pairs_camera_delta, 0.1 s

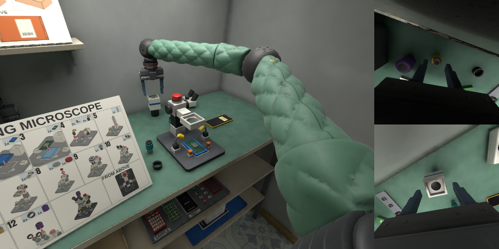R -174 -167 927, 0 85 52, 94 -18 30, 77. L -672 51 686, -1 85 52, 77 -33 55, 43. Base. Camera 1295, 1 -85 -52

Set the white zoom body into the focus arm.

R: position x=-3 y=+18 z=+9 rotation rx=-0.1 ry=-0.4 rz=-0.3 | L: position x=+0 y=+0 z=+0 | base forward=+0 left=+0 turn_left=+0.0
